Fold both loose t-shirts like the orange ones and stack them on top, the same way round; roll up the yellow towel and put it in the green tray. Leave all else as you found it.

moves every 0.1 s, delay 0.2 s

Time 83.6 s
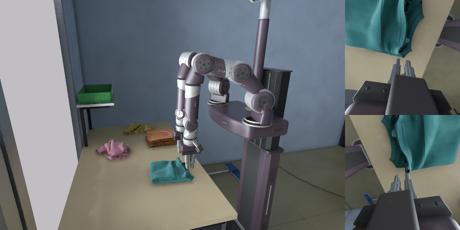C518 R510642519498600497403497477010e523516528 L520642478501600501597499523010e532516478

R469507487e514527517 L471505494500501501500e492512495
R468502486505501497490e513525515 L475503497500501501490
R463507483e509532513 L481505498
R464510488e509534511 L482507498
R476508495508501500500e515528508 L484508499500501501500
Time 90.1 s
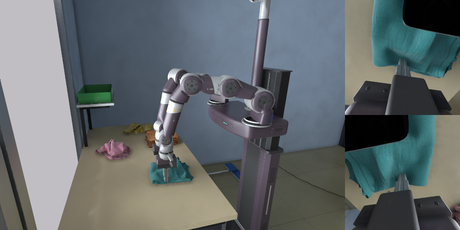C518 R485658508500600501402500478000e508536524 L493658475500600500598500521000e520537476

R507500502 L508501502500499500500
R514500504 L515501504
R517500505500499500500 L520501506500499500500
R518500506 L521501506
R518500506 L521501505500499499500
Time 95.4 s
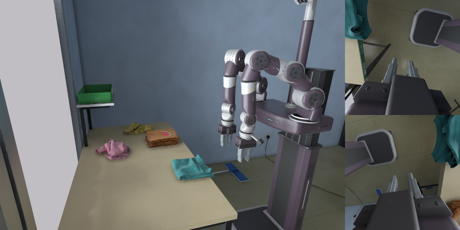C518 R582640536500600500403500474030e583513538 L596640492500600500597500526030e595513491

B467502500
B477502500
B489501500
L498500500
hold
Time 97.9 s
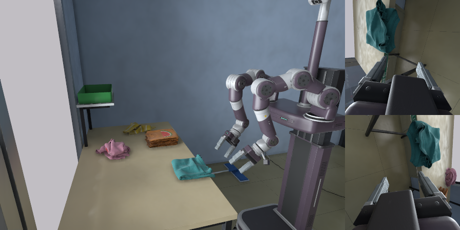C518 R573653536438569464432429481083e590546545 L584653496428569501568571519083e608546496

R490508495495500515503 L490508498496500515504
R491508494496500514500 L490508499496499515500
R491508494496500514504 L490508499495499514503
R490507495495500515500 L489507499495500514500
R490507495495500515500 L489506499496500515500
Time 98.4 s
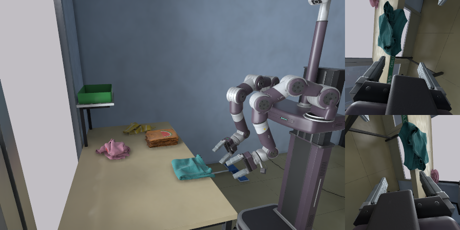C518 R566659533421546459455412488094e593568543 L577659495411546496545589512094e609567499

R490507494496501515500 L489506499496498515500
R489506494496502515500 L488506498495497515500
R488505495496502515500 L488505498495498515500
R488505495496502515500 L488505498495498515500
R488505494496502515500 L487505498495497515500
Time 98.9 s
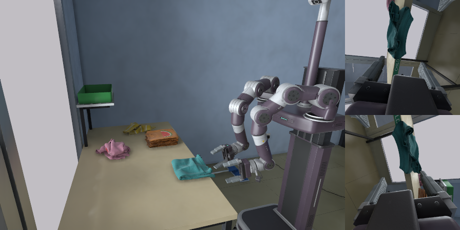C518 R560662530411519458481402495094e598585544 L569662495402519491519598506094e614584501

R489504494496502514500 L488504498496497514500
R494502497497501509500 L494502500497499508500
R499500499499501503500
L501499500500500500500
hold
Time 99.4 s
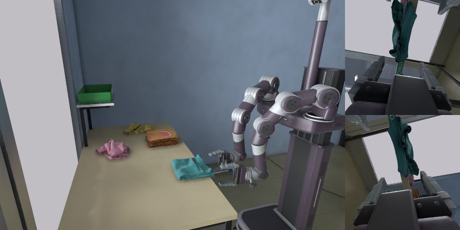C518 R555664528408499460501400500094e603596546 L564664494401500488500600500094e619596502

R500499500
L501500500
hold
Le506500501
Le507500501
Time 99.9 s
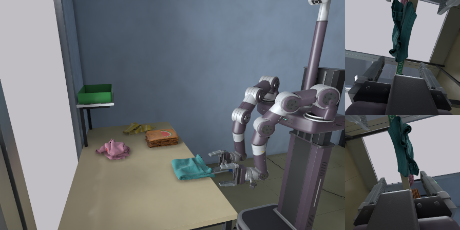C518 R555664528408500460500400500094e603596546 L564664494401500487500600500094e619596502

Re503501504
hold
Re508500508
Re509500509
R496499498500500501500 L495499500500500501500
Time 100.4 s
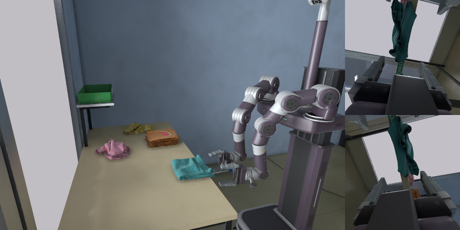C518 R555664528408500460500400500094e603596546 L564664494401500487500600500094e620596502

R486499495499500503500 L486499498499500503500e505506496
R480499492499500504500 L480499496498500504500
R480499492499500504500 L479499496499500505500
R501499500500500500500 L501499500500500500500
hold
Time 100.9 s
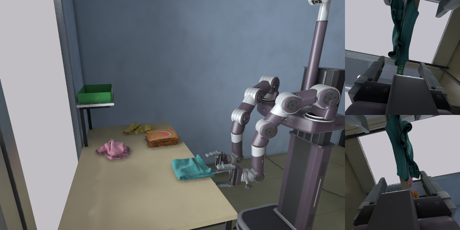C518 R548664525408495460505400501094e603598548 L558664493401495487495600499094e621599500

hold
hold
hold
hold
hold
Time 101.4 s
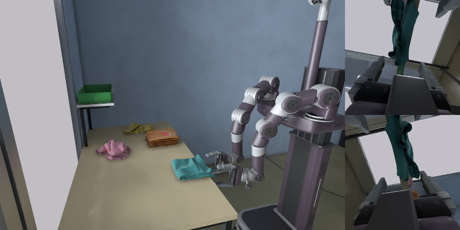C518 R550664526408496460504400501094e603598548 L559664493401496488496600499094e621598500

R501498501e498500499 L501498501e498500500
Re496500498 Le496499500
Re495500496 Le494500500
Re494501495 Le493500500
Re494501495 Le493500500
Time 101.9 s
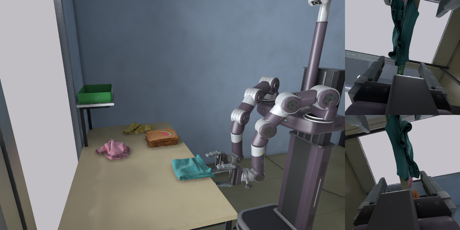C518 R550664526408496460504400501094e602598548 L559664493401496488497600499094e620598500

Re495501496 L500498500e494500500
Re497501497 Le496501500
Re498501498 Le498501500
Re499501499 Le498501500
R501499500e499501499 Le499501500
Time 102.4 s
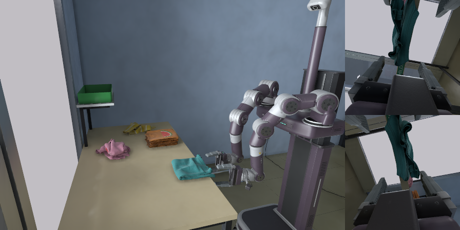C518 R550664526408496460504400501094e599598545 L559664493401496488497600499094e617598501

Re499501499 Le499501500
hold
hold
Re500501500 Le500501500
hold
hold
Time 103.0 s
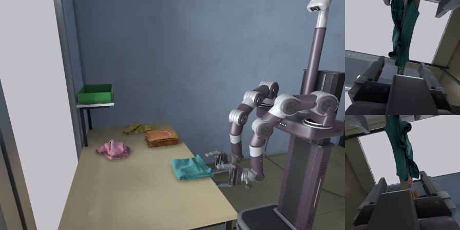C518 R550664526408496460504400501094e599598545 L559664493401496488496600499094e616598501

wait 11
R500500499
R499501499
R499501499
hold
hold
R502498501
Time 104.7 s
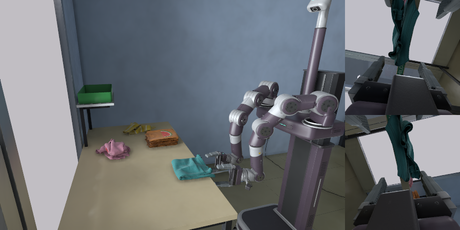C518 R549665525408496460504400501094e599599545 L559664493401496488496600499094e616598501

R503497502
hold
hold
hold
R493499497500500499467 L492499499500500499467
R486499494501500498483 L484499497501500498483
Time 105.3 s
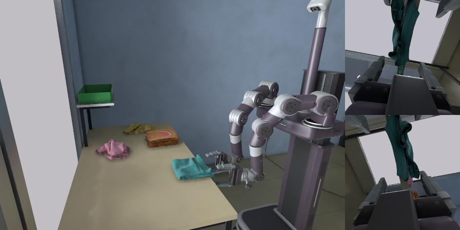C518 R550664526408496460504400501094e599598545 L559664493401496488496600499094e616598501

R484498494501500498500 L483498496501500498500
R486498495501500498517 L486498497501500498525
R491497496501500497500 L490497498500500497500
R495496498501500497495 L494496499500500497495
R498495499500500500500 L498495500500500500500
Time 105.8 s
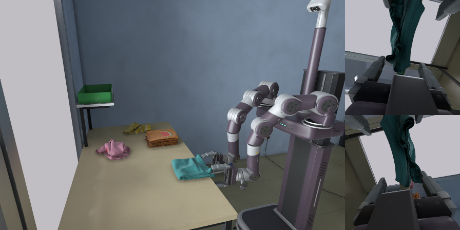C518 R542664523408500460500400500094e596596546 L551664492401500487500600500094e615596499

R500494500499500502496 L500493500500500502496
R501492500499500503500 L501492500499500503500
R501490500499500503495 L501491500499500503495
R501489500499500503500 L501490500499500503500
R501491501499500503491 L501490501499500503491
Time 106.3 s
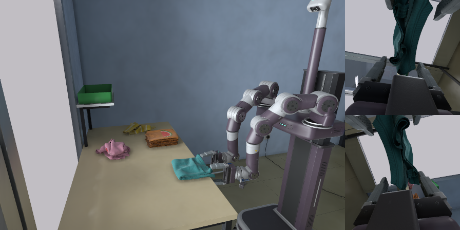C518 R541661523408498460502400500080e595593545 L550661491401498487498600499080e614594499

R501492501 L501491501
R501492500500500501491 L501492500500500501491
R501493500500500500500 L501493500500500500500
R500494500500500499491 L500494500500500499491
R500494500 L500494500
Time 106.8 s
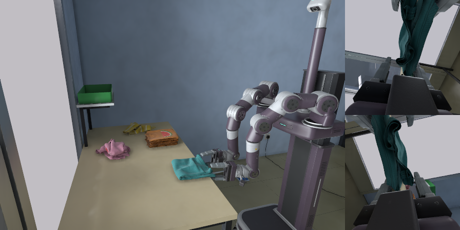C518 R542656523408495460505400501062e595591545 L550656491401495488495600498062e613591499

R501493500500500500491 L501494500501500500491
R501494500 L501494500
R501495501500500500500 L501495501500500500500
R501496501
L500498500
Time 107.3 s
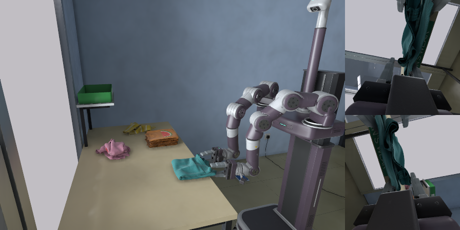C518 R542654523408496460504400501044e594588544 L550654491401496488496600499044e612588499

hold
hold
R501498500500500499507 L501501501500500499497
R501497500500500499513 L501503501
R500497500501500499500 L501504500500500499500
R500496500501500499520 L501504500
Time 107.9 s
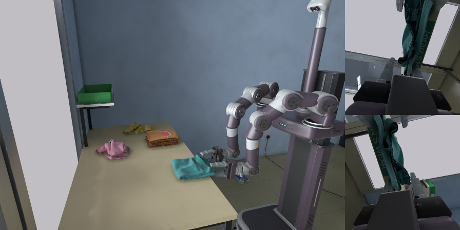C518 R542653523408497460503400501044e594587544 L550654492401497488497600499044e612587499

R501496500 L501504500501500499500
R501497500500500499518 L501504500501500499497
R501497500 L501504500500500499500
R501496501500500499500 L501504500500500499497
L501502501500500499500
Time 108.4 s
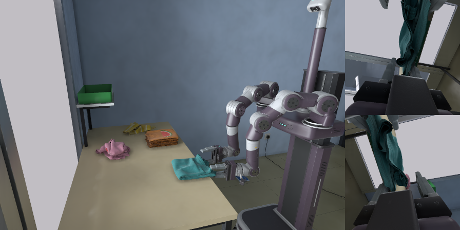C518 R542652523408499460501400500070e593584544 L550656491401499487499600500038e612589499

L501500501500500499497
hold
L501499500500500500497
L504499501
L508499502500500500497
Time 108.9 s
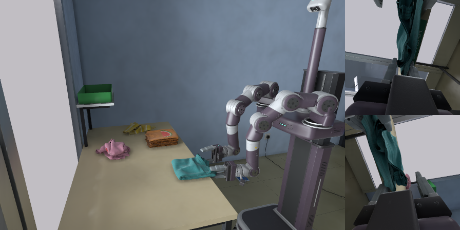C518 R542651523408500460500400500070e593583544 L550658492401500487500600500032e612589499

L510499503
L510499503500500501497
L509499503
L509499503500500500497
L509499503
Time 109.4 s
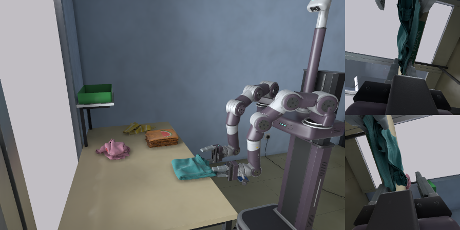C518 R542651523408500460500400500070e593583544 L554658492401500488500600500023e613589500

L510499503500500500497
L510499502
L509499502500500500497
L505499502
L502499501500500501497
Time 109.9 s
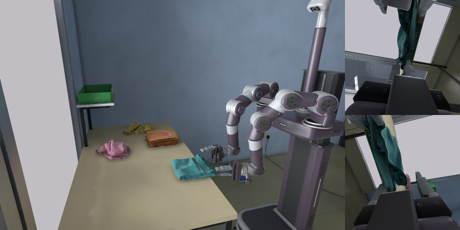C518 R542651523408500460500400500070e593583544 L559658494401501488501600500017e614589502

hold
L501499500500500500497
hold
L501499500500500500497
R501499500500500500495 L501499500500500500516
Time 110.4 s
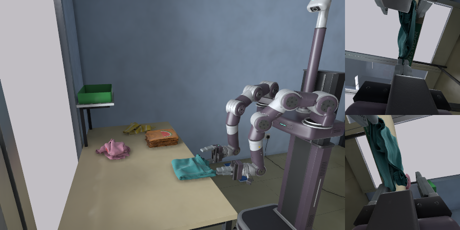C518 R542651523408500460500400500070e593583544 L560658494401500488500600500005e614590502

R501500500 L501500500
R500501500 L501502501500500500532
R500502500500500500495 L501503501
R501501500 L501503501500500500522
R501501500500500500495 L502502500
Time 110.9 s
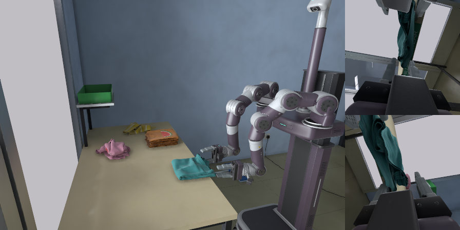C518 R541652523408500460500400500065e593583544 L560658494401500487500600500042e614590502

R501502500 L502502500500500500521
R501502500500500500495 L501503500
R501501501 L500503501
R501502501500500500496 L496502499
R501503500 L490501498500500500503
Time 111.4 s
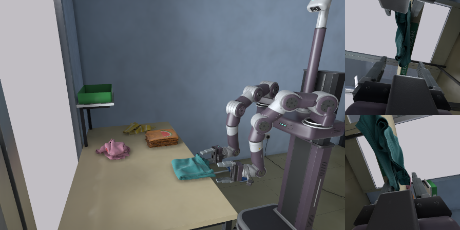C518 R541653523408500460500400500050e593585544 L560660494401500487500600500085e615592502

R501504500500500500496 L486500497
R501504500 L485500497
R501504500500500500496 L485501497
R501503500 L486500497500500500497
R501502501500500500496 L491495498
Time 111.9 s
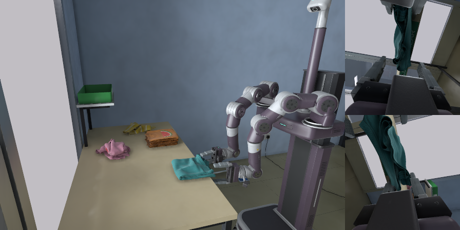C518 R541655523408500460500400500042e594587544 L554661493401500487500600500088e614593501

R501501501 L497490499500500500495
R501501500500500500496 L500487500
R501501500 L501487500500500500495
R501500500500500500496 L501487500
R501500501 L501487500500500500495
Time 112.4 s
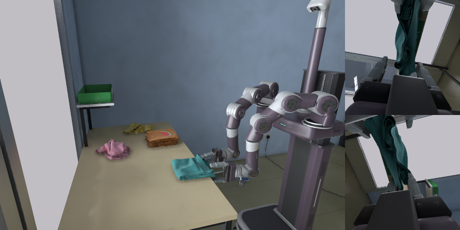C518 R541657523408500460500400500030e594588544 L550658492401500487500600500080e613590499

R501501500500500500496 L501487500
L500487500
R501500500500500500496 L500491500
hold
R500499501500500500496 L501498501
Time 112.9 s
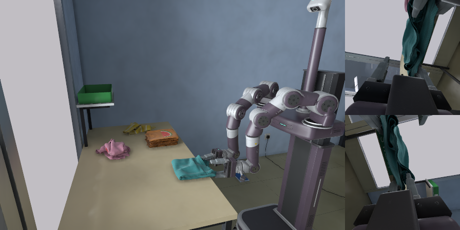C518 R542658523408500460500400500018e594589544 L550651492401501488501600500070e611583499

hold
R501499500500500501496
hold
R501499500500500500497
hold
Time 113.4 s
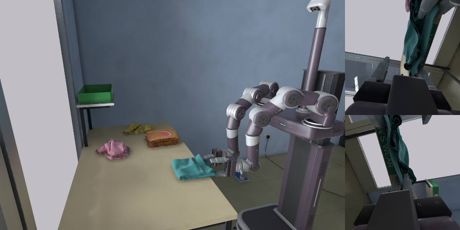C518 R541658523408500460500400500010e594589545 L550651492401501487501600500070e611583500

R501499501500500500497
hold
hold
hold
hold
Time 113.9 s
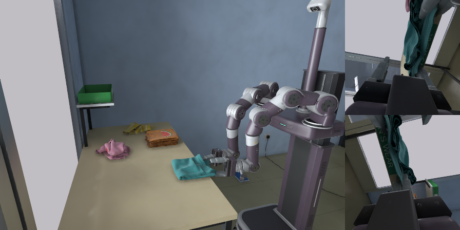C518 R542658523408500460500400500007e594589545 L550651492401500487500600500070e611583500

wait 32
R504499501
R507499502
R509499502 L501499500
R509499503
R509499503
R508499502
R508498502
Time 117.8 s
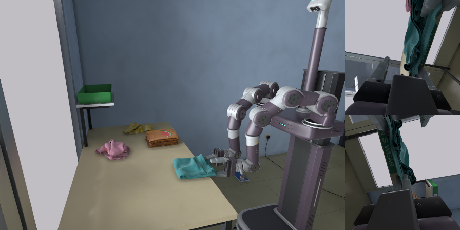C518 R545658524408500460500400500007e595589544 L550651492401500487500600500070e611583500

R509499502
R509499503
R508499503
hold
R502499500
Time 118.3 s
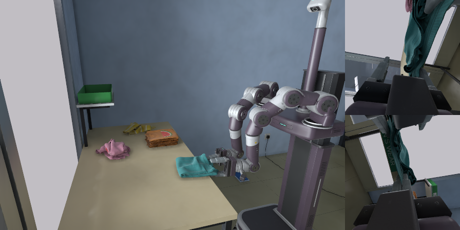C518 R549658525408500460500400500007e596590543 L550651492401500487500600500070e611583500

hold
hold
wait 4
L501502500500500500486
L501504500500500500472
L501505500
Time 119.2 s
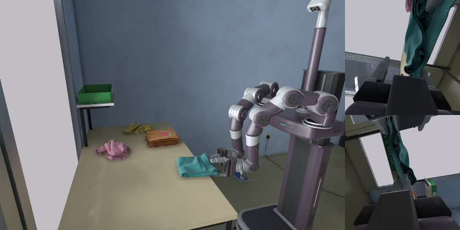C518 R550658525408500460500400500007e597590542 L550651492401500487500600500070e611583500

L501505500500500501486
L500505500
L501506500500500500490
L501505501500500500490
L501505501500500500491
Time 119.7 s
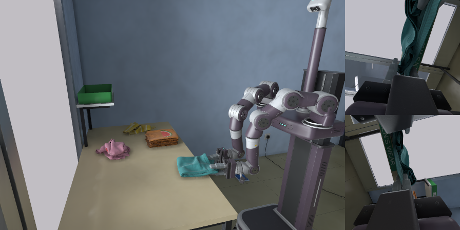C518 R550658525408500460500400500007e597590542 L550654492401500487500600500018e612586499

R501499501 L501505500500500500491
L501505500500500500495
L501503500499500500495
hold
hold
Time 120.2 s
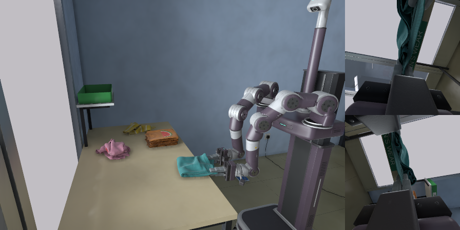C518 R550658525408500460500400500007e597590542 L550658492401500487500600500009e613590499

R501498500500500500517
R501495500
R501491500500500500540
R501490500
R501489500500500500523
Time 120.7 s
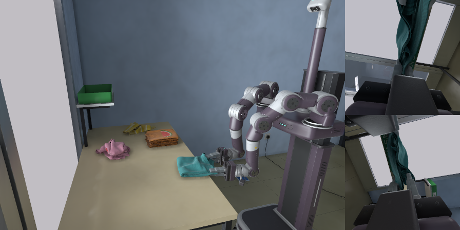C518 R550656525408500460500400500047e596588542 L550658492401500487500600500009e613590499

R501489501
R500489500
R497494499 L503499501
R493497498 L504499501
R492499498 L504499502
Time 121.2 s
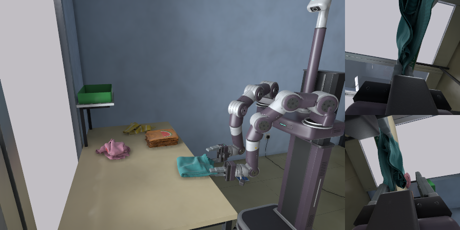C518 R550651525408501460500400500070e595584541 L550658492401500487500600500009e613590499

R493499498 L505499502
R493499498 L505499501
R493499498 L505499501
R493499498 L505499502
R493499498 L504499502
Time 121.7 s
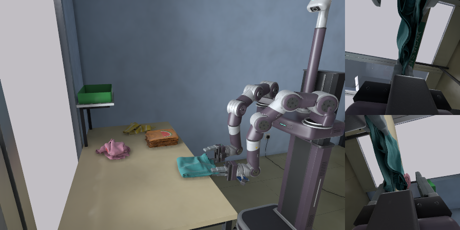C518 R545651524408500460500400500070e594583542 L552658493401500487500600500009e613590500

R496499499 L503499501500500500500
hold
hold
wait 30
R500501500500500500486
R500504500500500500472
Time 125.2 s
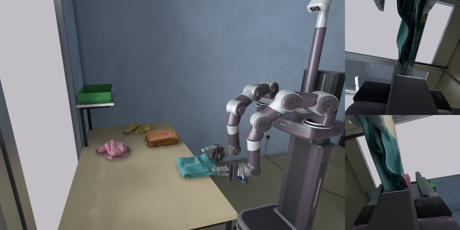C518 R543651523408500460500400500070e593583543 L553658493401500487500600500009e613590501

R500505500
R500505500500500500490
R500505500500500500490
R500505500500500501490
R500505500500500500490
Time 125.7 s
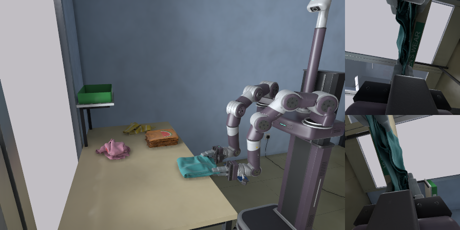C518 R542654523408500460500400500032e594585544 L553658493401500487500600500009e613590501

R500505500500500500490
R500505500500500500490
R501505500500500500490
R501502500500500500493
R501500500500500500493
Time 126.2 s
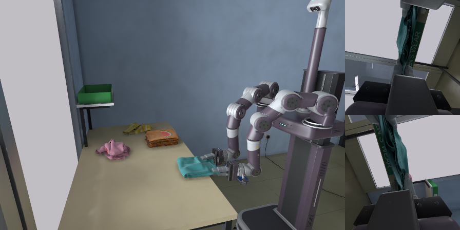C518 R542657523408500460500400500014e595589544 L553658493401500487500600500009e613590501

R500499501500500500494
R501499501500500500494
R501499500500500500494
hold
hold
